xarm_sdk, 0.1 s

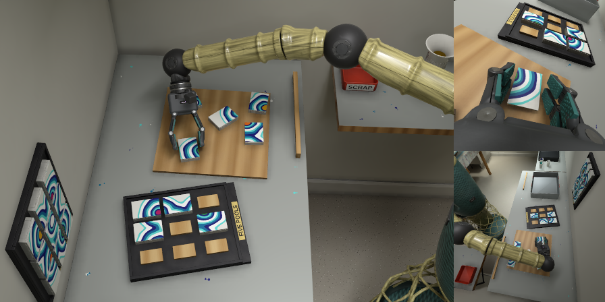R 923 15 44, -45 63 -63, 81 59 0, 64. Base. Camera 375 908 1384, 26 -55 -80, -90 -44 1
arm.set_servo_cartesian([923.2, 14.6, 43.6, 179.9, -50.9, 125.8])
arm.set_gripper_position(489)
base.move(0.0, 0.0, 0.0)

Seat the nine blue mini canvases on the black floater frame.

arm.set_servo_cartesian([923.1, 15.0, 43.7, 180.5, -50.6, 125.4])
arm.set_gripper_position(352)
base.move(0.2, 0.0, 0.0)
